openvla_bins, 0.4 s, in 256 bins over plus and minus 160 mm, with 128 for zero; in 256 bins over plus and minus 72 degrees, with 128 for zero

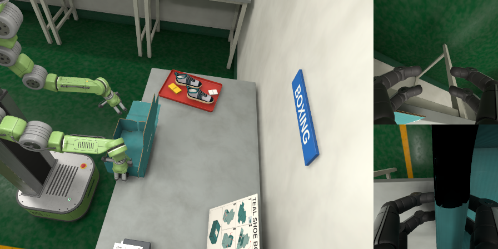R -309 244 1280, -5 59 81, 13 -80 59, 5, tips 18 -5 127, 18 15 128, -18 15 129, -18 -5 129. L -406 -106 1600, 24 39 89, -53 -71 46, 44, tips 18 30 131, 18 -30 130, -18 -30 131, -18 31 131. Base. Camera 2014, 7 -59 -80

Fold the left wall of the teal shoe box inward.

128 128 128 128 128 128 0 128 128 128 128 128 128 128 128 128 128 128 128 142 145 156 137 134 113 89 128 128 128 128 128 128 128 128 128 128 128 128 128 128 128
